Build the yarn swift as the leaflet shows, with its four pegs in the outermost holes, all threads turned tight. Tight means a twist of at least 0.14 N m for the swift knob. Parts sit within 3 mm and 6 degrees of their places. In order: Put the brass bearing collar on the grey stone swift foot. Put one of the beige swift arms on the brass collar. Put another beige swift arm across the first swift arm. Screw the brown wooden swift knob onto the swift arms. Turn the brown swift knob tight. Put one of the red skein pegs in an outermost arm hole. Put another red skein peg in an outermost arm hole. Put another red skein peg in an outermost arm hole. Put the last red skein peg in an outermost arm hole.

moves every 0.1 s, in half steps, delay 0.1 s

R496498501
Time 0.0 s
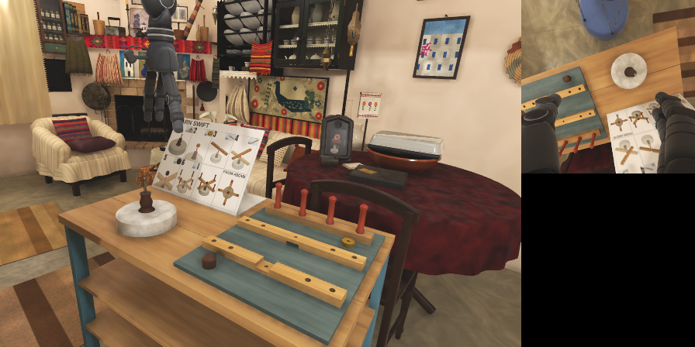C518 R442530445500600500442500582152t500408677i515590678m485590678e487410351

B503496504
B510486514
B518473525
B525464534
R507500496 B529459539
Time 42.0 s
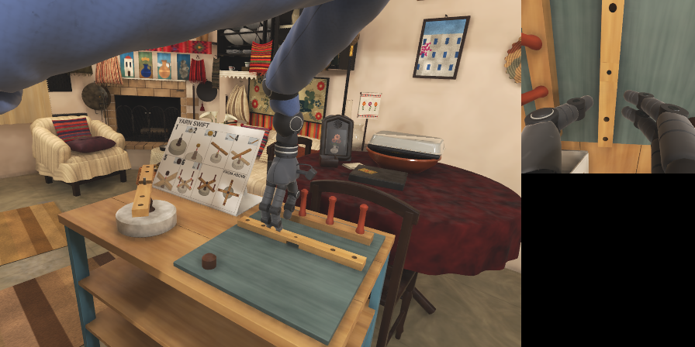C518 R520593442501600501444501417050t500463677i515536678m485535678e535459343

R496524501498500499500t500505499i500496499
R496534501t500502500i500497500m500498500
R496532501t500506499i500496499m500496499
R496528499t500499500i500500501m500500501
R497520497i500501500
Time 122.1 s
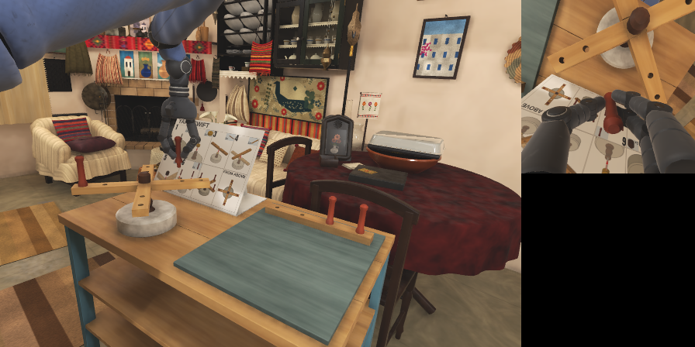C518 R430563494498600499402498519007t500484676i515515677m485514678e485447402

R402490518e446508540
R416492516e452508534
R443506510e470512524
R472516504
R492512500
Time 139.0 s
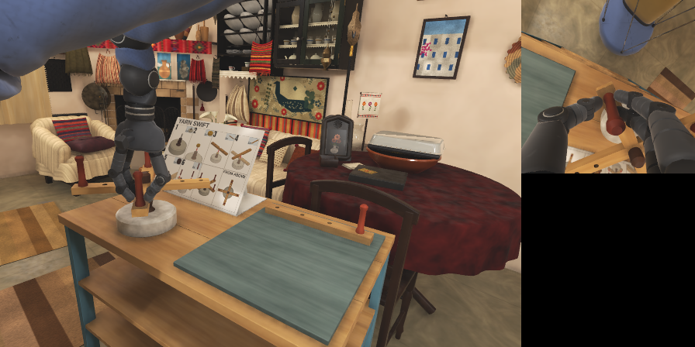C518 R433571421493600504402492519025t500476676i515523678m485524678e524448359

Ri500503500m500502500
R498492499e500494492
R496478499e500484485
R496456499e499474477
R498432499e495462467
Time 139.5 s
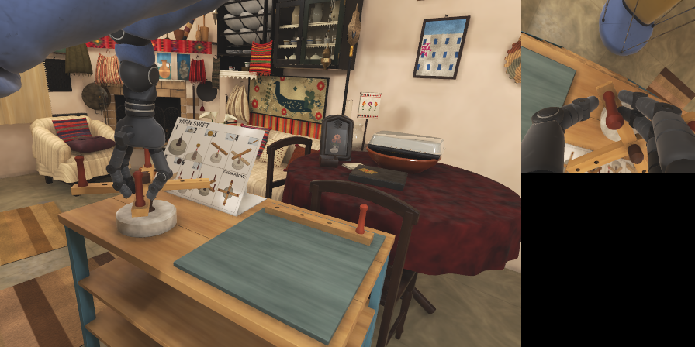C518 R433566421492600504402492519031t500473676i515526678m485526678e523444357

R506416502e497456455
R520408504e499454441
R545422510
R577454515498500499500
R597488519
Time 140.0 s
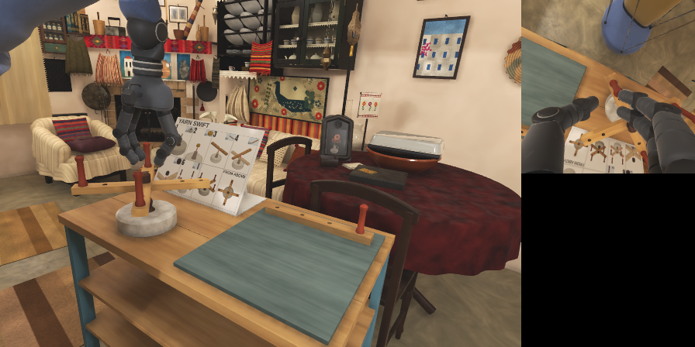C518 R447546423492600504402492519031t500473676i515526678m485526678e523435342

R606506522499500498500e524514457
R607512520499500496500
R601510518499502496500
R603510519499502496500
R602512521499500496500e513510477
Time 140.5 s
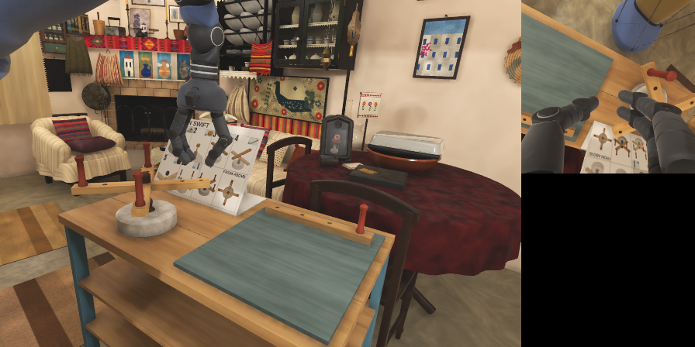C518 R473549427493600503402493520031t500473676i515526678m485526678e530440331

R603514519499500496500e496482480
R603514519500502494500e492480485
R602514521e501500490
R602518521499500496500e509516497
R605520519499500496500e510518501
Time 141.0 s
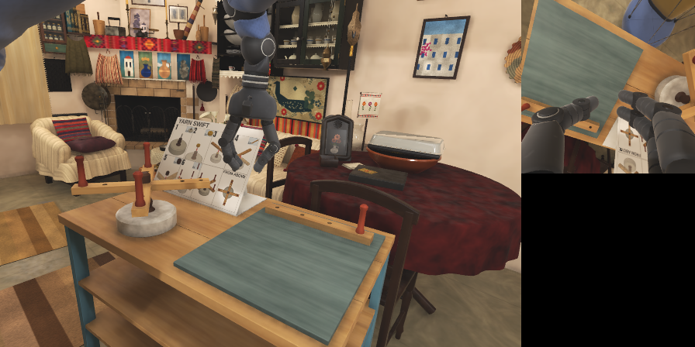C518 R502553432495600502402495520031t500473676i515526678m485526678e530439328

R605522517e511520505
R603522519e510522509
R601524518500500494500e508524515
R601528518e509528519
R603528519e515540519
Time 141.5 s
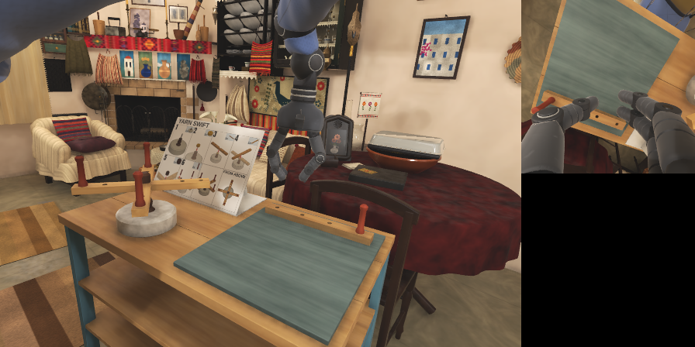C518 R531560437497600501402497520031t500473676i515526678m485526678e532444330

R601528518
R599530518499500496500
R599530520500500494500
R601530520
R597528517e500528542
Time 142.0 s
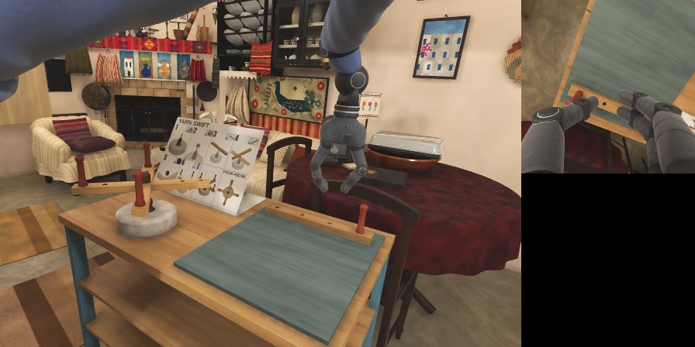C518 R562569442498600500402498520031t500473676i515526678m485526678e535453337

R589526517500500494500
R569518515
R550514509
R530508505
hold
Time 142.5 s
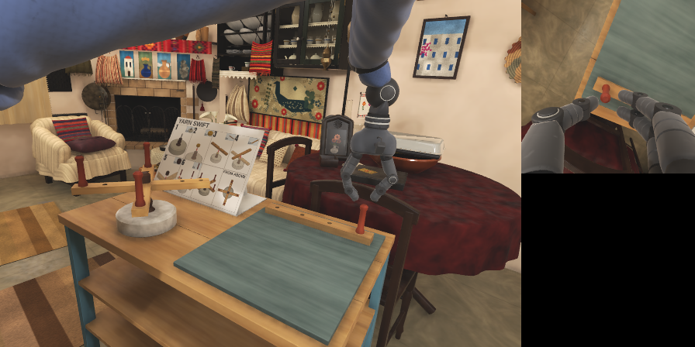C518 R578574444500600500402500520031t500473676i515526678m485526678e534458345

R498498501
hold
hold
hold
hold
hold
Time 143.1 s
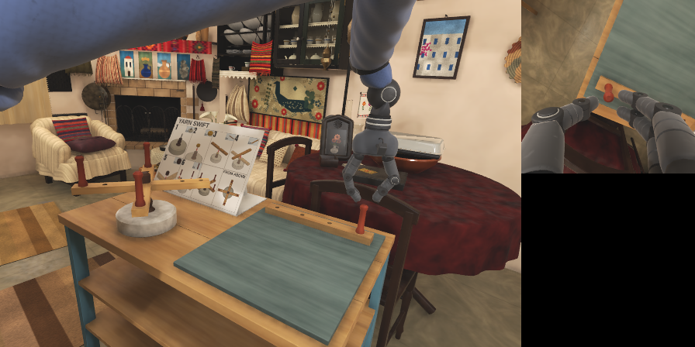C518 R577574444501600500402501520031t500473676i515526678m485526678e534458345

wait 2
R498508499t500504500i500496500m500496500
R500522500
R500540500i500496500m500496500
R500550500i500499500m500499500e515550507
R498556499t500509497i500493498m500493498e520564504
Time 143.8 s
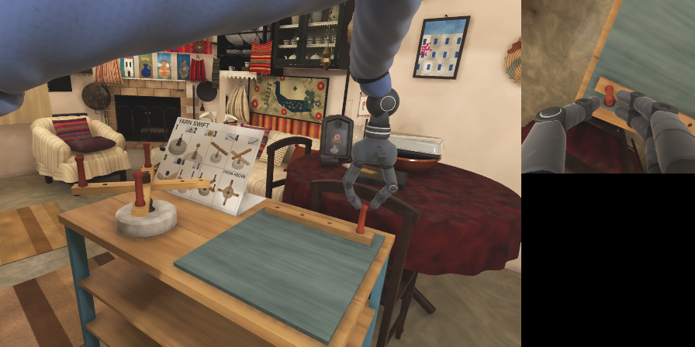C518 R578582445501600500402501520023t500477676i515522678m485522678e536463346

R498556499t500502500i500499500m500499500e515556505
R496542499t500508497i500494498m500493498e508538507
R494528500t500499501i500501501m500500501e504526507
R496520501t500505499i500496499m500496499e502520507
R498516499t500494503i500503502m500504502
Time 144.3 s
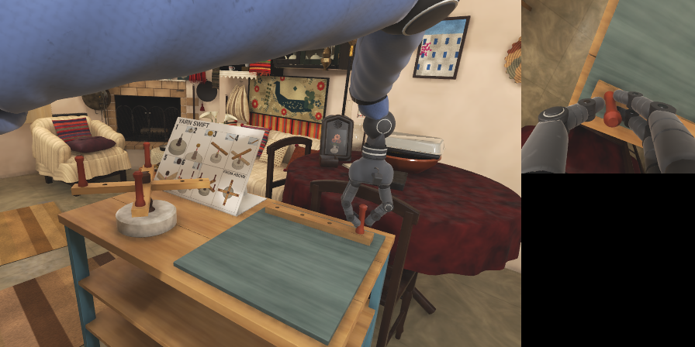C518 R578594445501600500402501520012t500483675i515517677m485517677e538472346

R498510499m500503501
Rt500494502m500504501
Rt500498500m500501500
hold
Rt500501500
Rt500501500
Rt500505500i500494500m500495500
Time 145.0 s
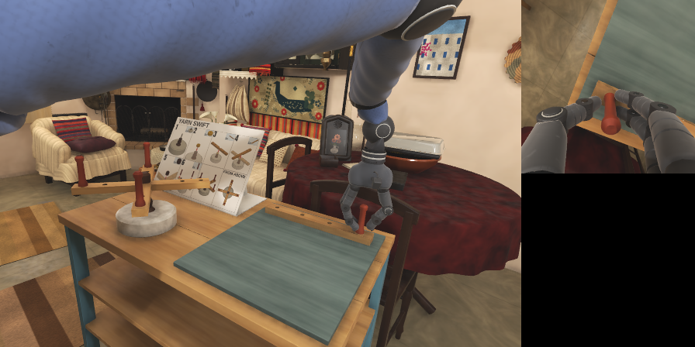C518 R578595445501600500402501520020t500478677i515520678m485521678e538473347

Rt500505500
Rt500505500i500494500
Rt500501500i500498500m500495500
Rt500506498i500495498m500496499
Rt500516493i500487494m500489495
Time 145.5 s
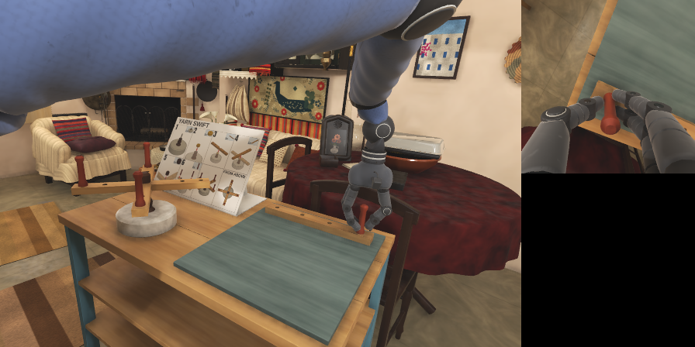C518 R578595445501600500402501520011t500482677i515515678m485516678e538473347

Rt500524488i500481491m500483492
Rt500518491i500486494m500486494
Rt500518492m500486494
hold
hold
R498480499
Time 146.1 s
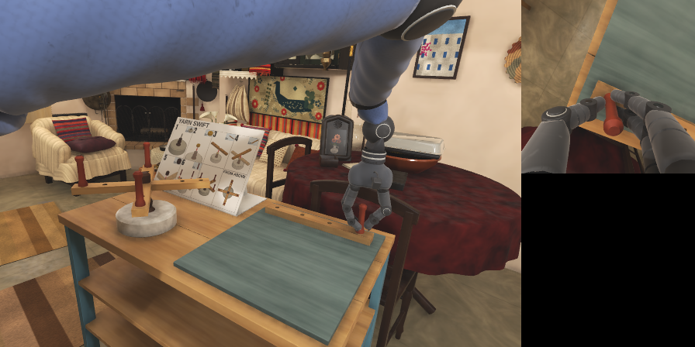C518 R578595445501600500402501520008t500484676i515513677m485515678e538473347

R494464500
R478450504
R458444508
R429448514499500502500
R407460518e490476505
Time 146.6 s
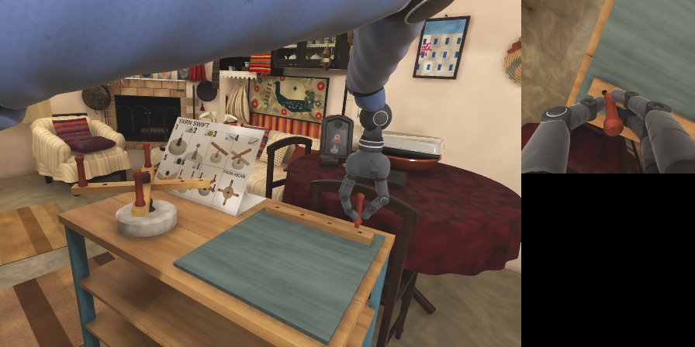C518 R569584446501600500402501520008t500484676i515513677m485515678e537466345

R397464521t500519492i500486495m500484494
R396466521t500521490i500484494m500482493
R394464520t500523489i500483493m500481492
R397464521t500525487i500481491m500479490e485482523
R397468521497500503500e481482528
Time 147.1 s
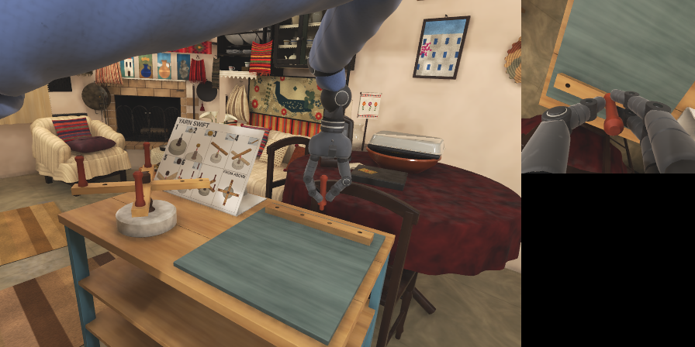C518 R545576452501600500402501521007t500485676i515513677m485515678e534459346

R393470522e481484530
R395472522i500482492
R393472522e474474532
R396476521499500504500e467462534
R394476520e468470536
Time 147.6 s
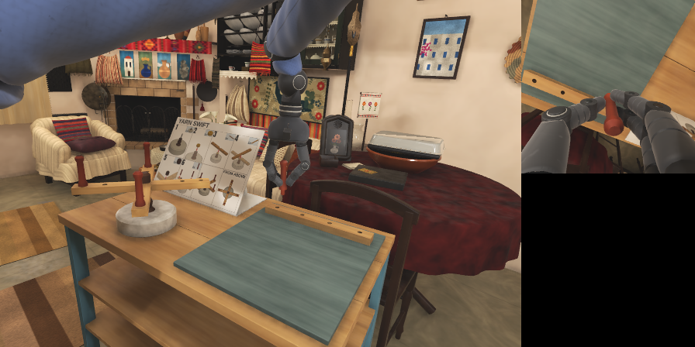C518 R514568458499600499402500521007t500485676i515513677m485515677e527451354

R394478520e474488536
R391482521e476496539
R393484522e475498541
R393486522e475498542
R391486521499500504500e471498546
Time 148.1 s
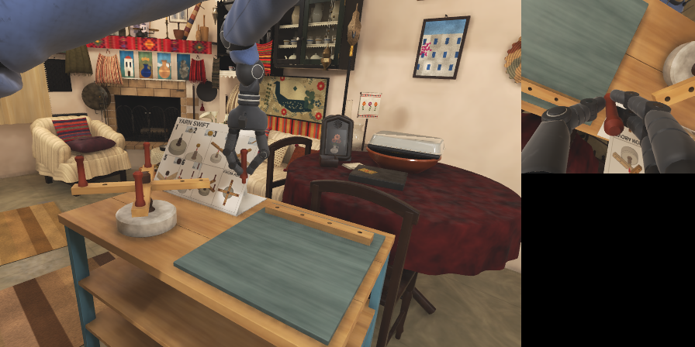C518 R485564465499600499402499521007t500485676i515513677m485515677e519447365

R394486520e470498545
R402488518e471500541
R416492514
R447504511
R474516505
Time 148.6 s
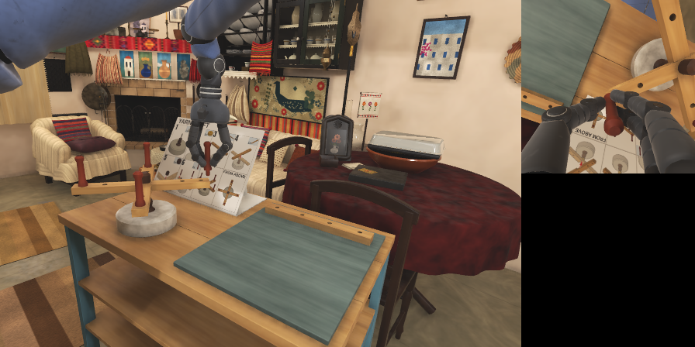C518 R462562469498600498402498521007t500485676i515513677m485515677e511446376

R489512501
R494502500
hold
hold
hold
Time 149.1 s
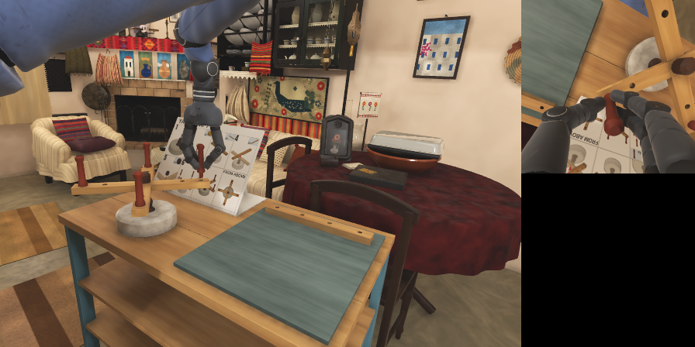C518 R461564470497600498402497521007t500485676i515513677m485515677e511447377

hold
hold
R498498499
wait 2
R498504501504500501500
R497508503506500502500
R498510501
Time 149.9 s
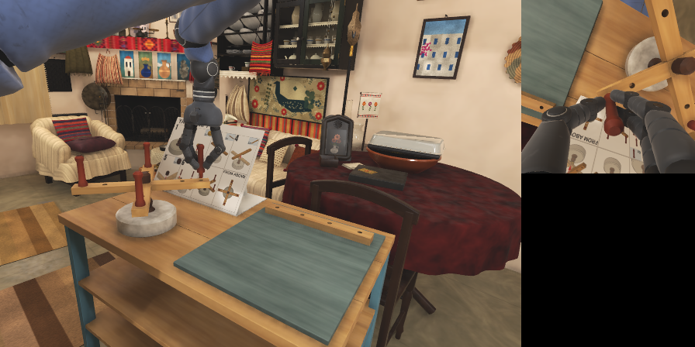C518 R461565470496600500402496521007t500485676i515513677m485515677e513449376

R498510501502500501500
R496514501
R496514501i500482493m500478490
R498516499
R498516499
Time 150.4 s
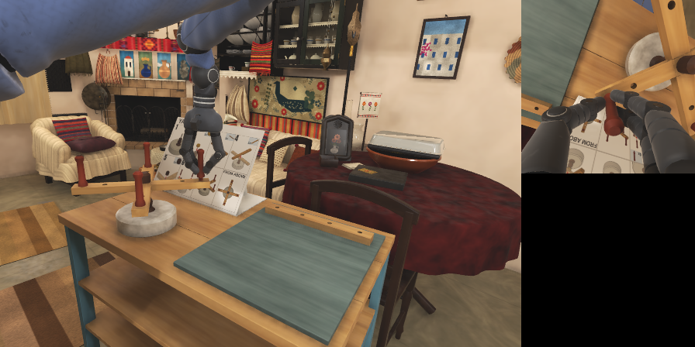C518 R461569470496600501402496520007t500485676i515513677m485515677e514452377

R498510499
hold
hold
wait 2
Rt500514494i500490496m500487495
Rt500501500i500499500m500499500
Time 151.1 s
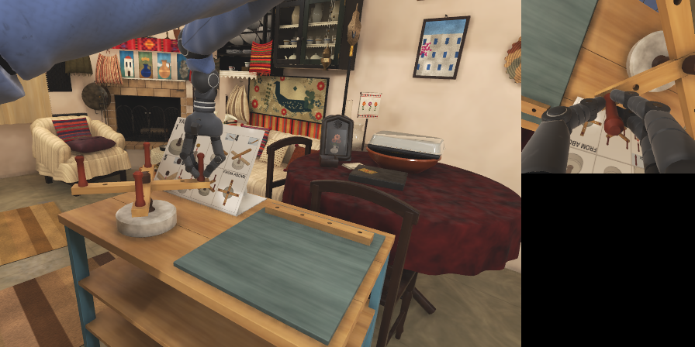C518 R461571470496600501402496520007t500484676i515513678m485515678e514453377

R496496501t500499500i500501500m500501500
Rt500498500i500503500m500502500
Rt500497499i500504499m500503499
R498498499t500493500i500510500m500507500
Rt500490500i500512500m500509500
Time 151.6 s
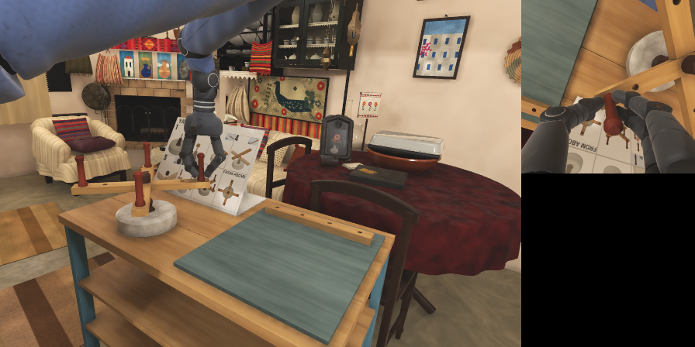C518 R461571470496600501402496520015t500480676i515516677m485519678e514453377

R498496499t500494500i500509500m500506500
R496484499t500497500i500503500
R496470499e493480496
R496448499
R498426499
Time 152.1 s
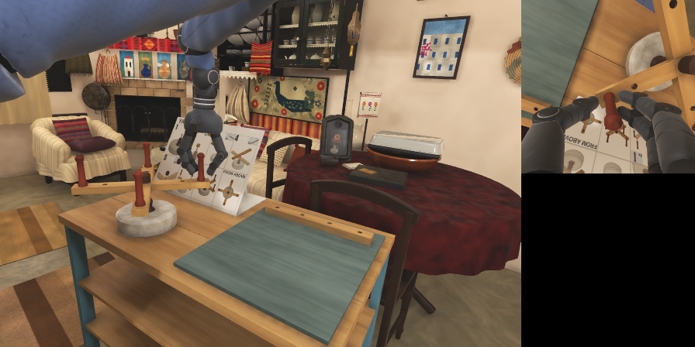C518 R461565470496600502402496520030t500473676i515526678m485526678e513448375

R509414490
R523412480e498450460
R535426469e493436446
R541448460e497442443
R536466465e506466454
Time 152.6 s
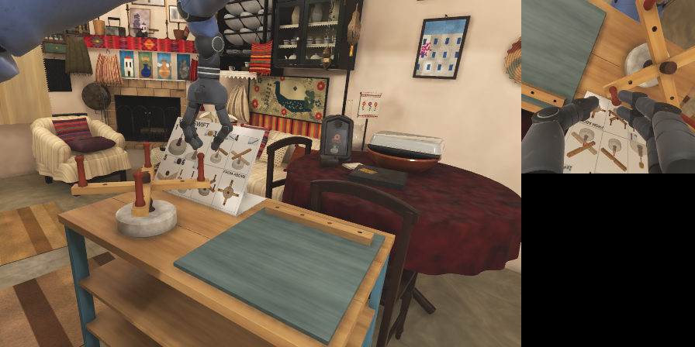C518 R467546465496600502402496520030t500473676i515525678m485526678e512433362

R526476477
R512488489
hold
hold
hold
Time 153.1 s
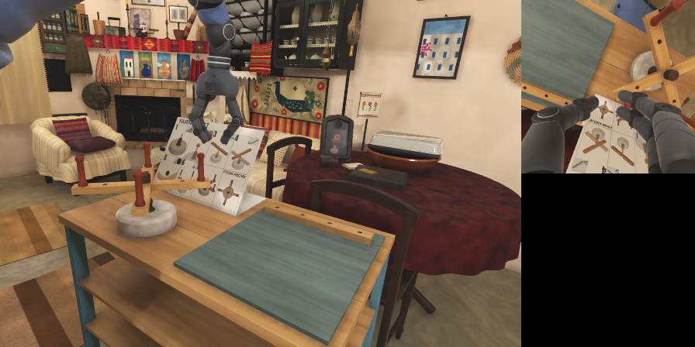C518 R472542460496600501402496520030t500473676i515525678m485526678e513431358

hold
hold
hold
hold
hold
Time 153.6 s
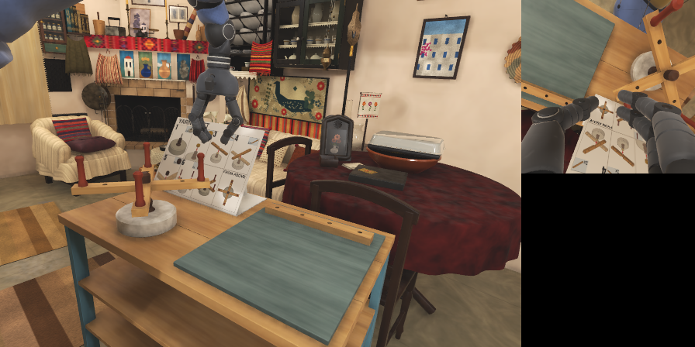C518 R472542460496600501402496520030t500473676i515525678m485526678e513431358

hold
hold
hold
hold
hold
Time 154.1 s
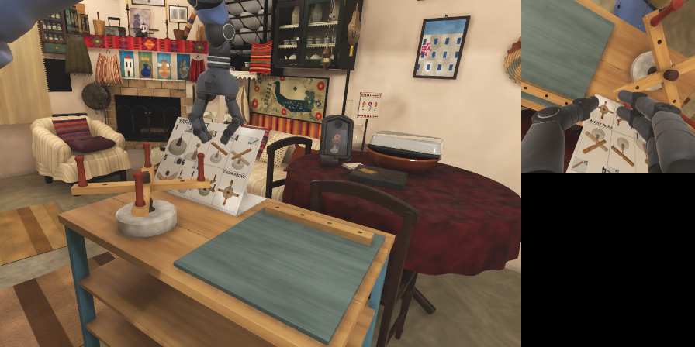C518 R472542460496600501402496520030t500473676i515525678m485526678e513431358

done
